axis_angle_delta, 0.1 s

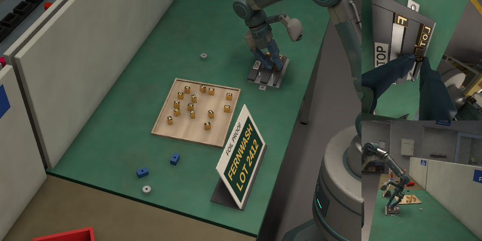R 276 -400 45, -45 18 -87, -82 30 49, 16. Base. Camera 547 1064 1225, 3 -71 -70, -100 -2 -3

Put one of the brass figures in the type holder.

position: -0.2 -0.5 -0.2; rotation: -0.85 -0.53 0.01 0.2; gripper: 1.0
base: 0.0 0.0 0.0
